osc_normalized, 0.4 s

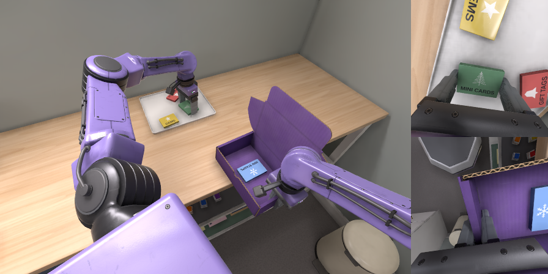R 410 116 884, 0 0 -100, 16 99 0, 13. L 446 644 880, 0 0 -100, -2 100 0, 79. Base. Head 53 50. Camera 97 61 1476, 39 51 -77, 79 -61 0

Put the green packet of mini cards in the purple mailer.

[0.000, 0.000, 0.000, 0.000, 0.000, 0.000, 1.00, -0.034, -0.518, 0.266, 0.006, 0.009, -0.057, -0.58, 0.000, 0.000, 0.000, 0.000, 0.000]
